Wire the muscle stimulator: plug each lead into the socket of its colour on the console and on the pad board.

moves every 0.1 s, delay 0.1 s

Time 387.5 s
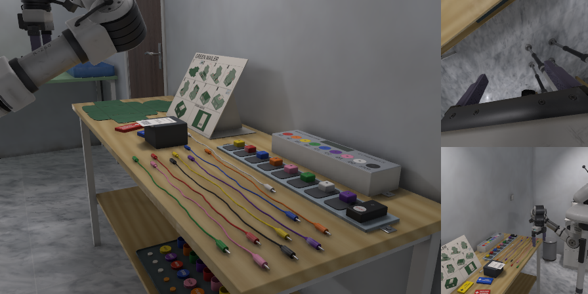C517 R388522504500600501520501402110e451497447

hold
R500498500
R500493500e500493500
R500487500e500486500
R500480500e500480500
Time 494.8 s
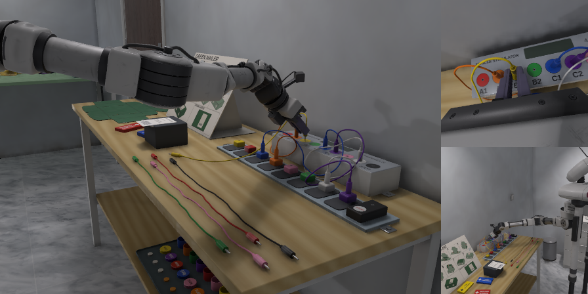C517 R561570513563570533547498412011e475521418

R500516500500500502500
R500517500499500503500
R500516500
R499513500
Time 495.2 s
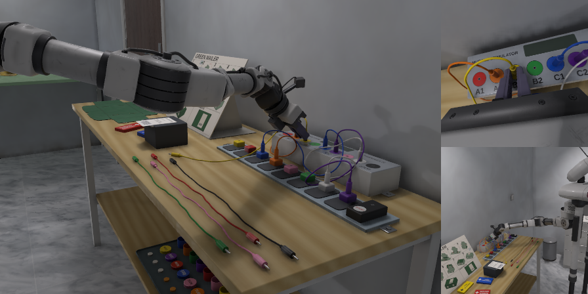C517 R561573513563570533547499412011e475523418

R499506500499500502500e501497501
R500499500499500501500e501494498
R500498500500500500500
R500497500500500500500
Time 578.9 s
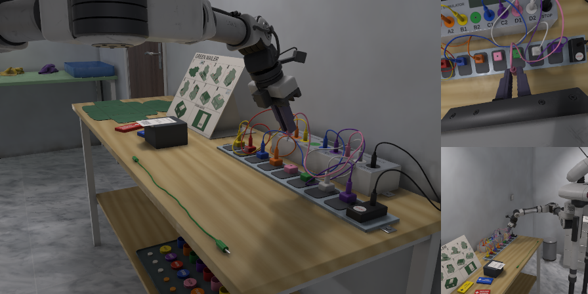C517 R543556469547586522552494415011e467498380

R509525534512503486500
R507533528511503487500
R505535517507502492500
R504532507e500525507
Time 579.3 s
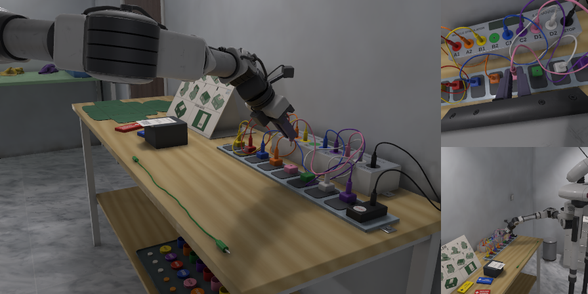C517 R546565481561572532548498412011e468509383

R502520501e500510504
hold
hold
hold
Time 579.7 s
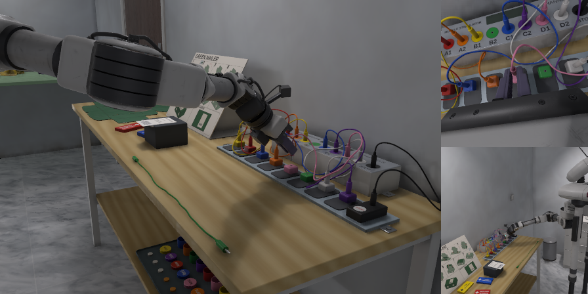C517 R547574483563570533548499412011e468515385

R500505499
R500510499499500499500
R500512500
R500510500
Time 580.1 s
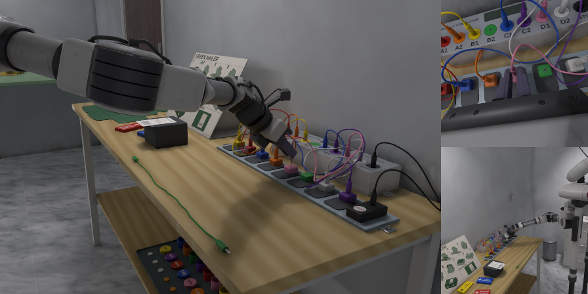C517 R547577483564570533548497412011e468517385

R500511500
R500514500500500501500
R500518500499500502500
R500519500498500503500e502503506
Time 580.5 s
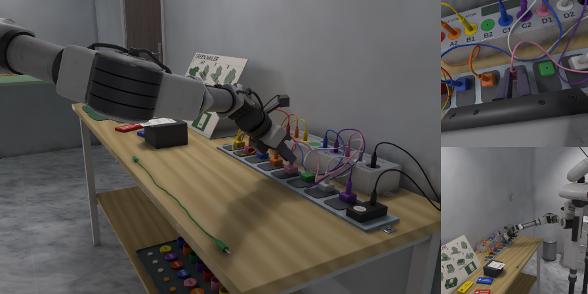C517 R547580483564569533548497412011e467520386

R500519499e502501505
R500513499
R500506499499501502500
R500499500500501501500
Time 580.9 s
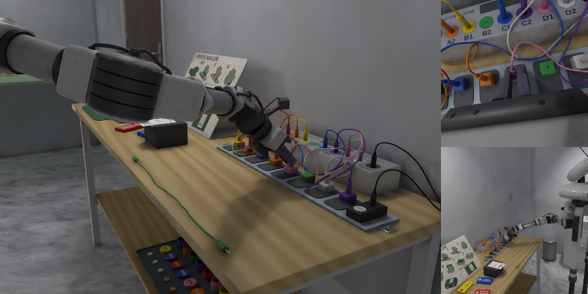C517 R547581483564570533547497412011e467520386

R500497500
R500497500500500500500
hold
hold
R500497500500500500511
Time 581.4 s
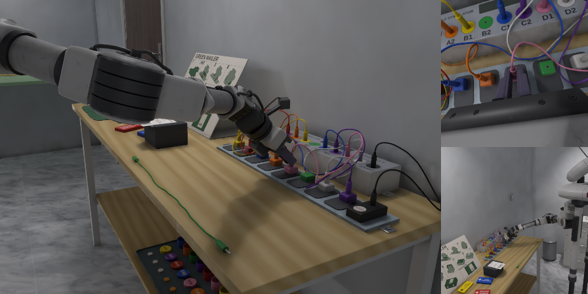C517 R547581483564570532547498412011e467520386

hold
hold
hold
hold
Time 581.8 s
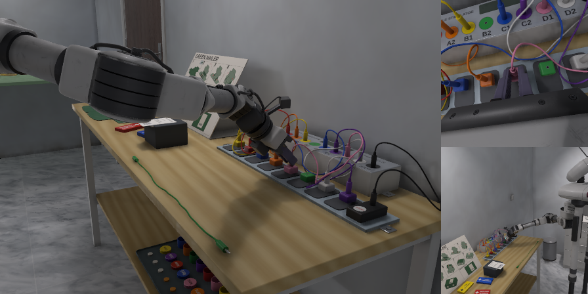C517 R547580483564570532547498412022e468519386

hold
R499499499
R495486496499499500500
R490473493498498500500e499478489
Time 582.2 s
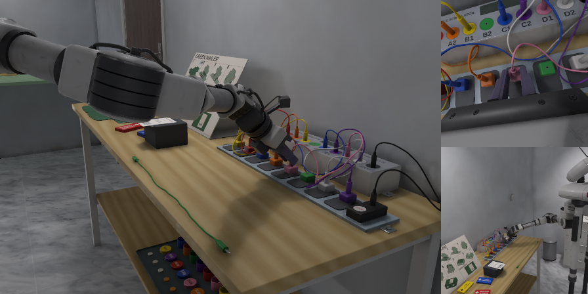C517 R547580482564570532547498412022e467518385

R487469490493494502500e501463490
R486472488487491504500e502455494
R486477484484489505500
R485481481484489505500
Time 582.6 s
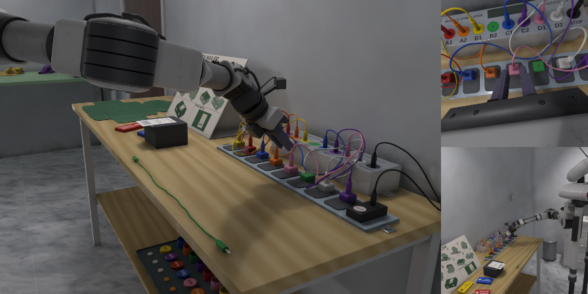C517 R542569479559575530554491416022e468506382

R485485478485489505500
R484488477485489505500
R484491476484489505500e494470496
R483493475484489505500
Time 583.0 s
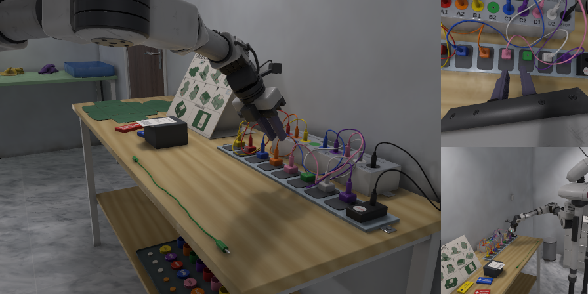C517 R536562470550584521567478429022e466492380

R484495474485489505500
R484496474485489505500
R484498473484489505500
R484499473484489505500e494481499
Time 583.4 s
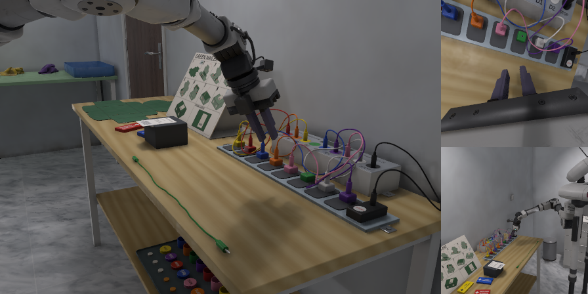C517 R528559458540591507580468450022e462480377

R484500473484489505500e495482501
R484501473485489505500e495484500
R484502473485489505500e495491497
R484503474485489505500e497502495
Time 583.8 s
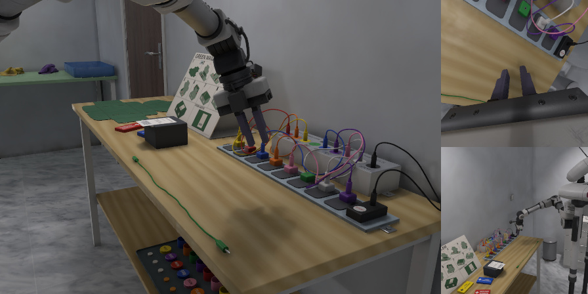C517 R522559449534594493588465469022e461475377

R485504474484489505500e498503495
R485504474484489505500e498498498
R485505473484489504500e498503496
R484506474485489504500e498506495
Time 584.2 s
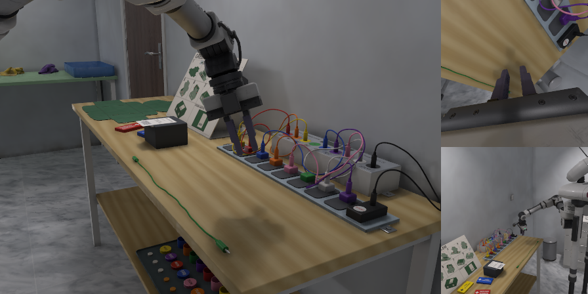C517 R514561436530592475595468494022e459475374

R485508474485490505500
R485508474484490505500
R485509475484489505500e499497499
R485509475485489505500e499508495
